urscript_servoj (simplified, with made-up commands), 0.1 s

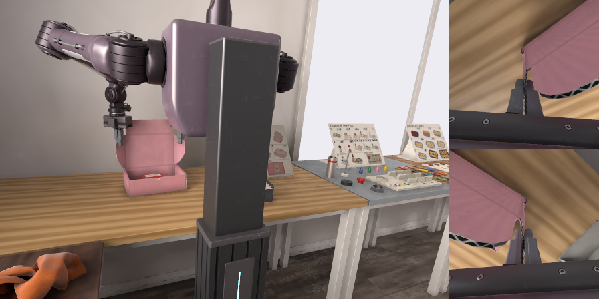R joints 104 6 -119 74 -65 20 -61, 549 -18 998, 2 3 -100, 65 -76 -1, 2. L joints 106 42 -120 89 -69 13 -81, 534 254 999, 1 -4 -100, -60 -80 2, 2. Torso joints 814. Base. Camera -650 268 1261, 89 -39 -23, -38 -92 6
right: servoj([1.8089, 0.1091, -2.0760, 1.2905, -1.1322, 0.3439, -1.0694])
right: rq_move(250)
left: servoj([1.8550, 0.7412, -2.1022, 1.5524, -1.2035, 0.2290, -1.4169])
left: rq_move(250)
set_torso([0.814])
set_base([0.000, 0.000, 0.0000])

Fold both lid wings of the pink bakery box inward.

right: servoj([1.7954, 0.1370, -2.0338, 1.3512, -1.1438, 0.2661, -0.9028])
right: rq_move(255)
left: servoj([1.8382, 0.7835, -2.0691, 1.6259, -1.1940, 0.1568, -1.2329])
left: rq_move(255)
